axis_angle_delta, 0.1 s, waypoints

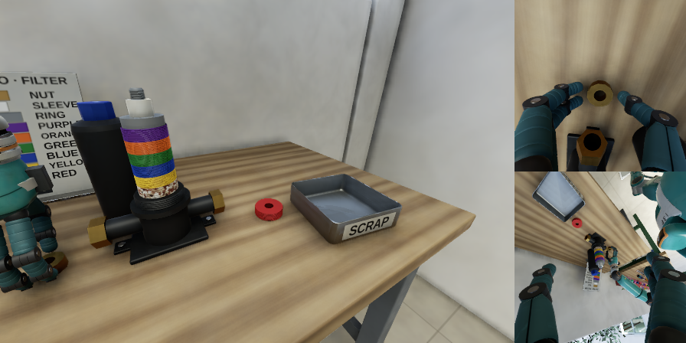R 360 -264 420, 16 55 -82, -90 43 11, 126, tips 0 -75 146, 12 74 147, -12 74 147. L 463 236 24, -1 0 -100, 93 37 0, 50, tips 0 34 145, 12 -33 146, -12 -33 147. Base. Head -12 24. Camera 198 -20 251, 89 -20 -41, -21 -98 0

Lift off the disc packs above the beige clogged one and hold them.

right position: 0.0 0.0 0.0; rotation: 0.73 -0.13 -0.67 0.4
left position: 0.0 0.0 0.0; gripper: 5.2; thumb: 0.0 0.1 0.0; index: 0.0 -0.1 0.0; middle: 0.0 -0.1 0.0
base: 0.0 0.0 0.0
head: -0.6 -0.3
